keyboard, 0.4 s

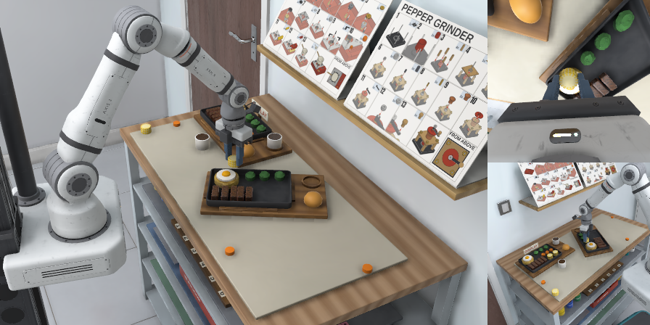R -27 1016 1546, 0 100 1, 73 1 -68, 35. Base. Camera 1968, 0 55 83, 100 0 0

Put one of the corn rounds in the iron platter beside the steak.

> d66 f6 s86 x4
